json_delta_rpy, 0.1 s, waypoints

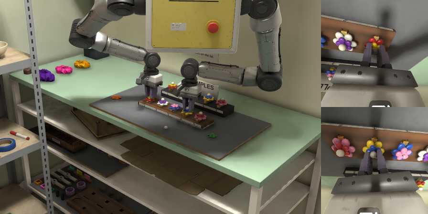R 265 -20 68, 0 0 -100, 43 90 0, 16. L 394 147 68, 0 0 -100, 65 76 0, 17. Base. Camera -1465 89 836, 91 1 -41, 1 -100 1

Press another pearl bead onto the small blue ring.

{"right": {"position": {"x": -0.1, "y": 0.0, "z": -0.2}, "rotation": {"roll": -0.2, "pitch": -0.2, "yaw": 0.2}, "grip": 0.26}, "left": {"position": {"x": -0.1, "y": 0.0, "z": 0.1}, "rotation": {"roll": 0.0, "pitch": 0.0, "yaw": -0.8}, "grip": 0.27}, "base": {"forward": 0.0, "left": -0.4, "turn_left": 0.0}}
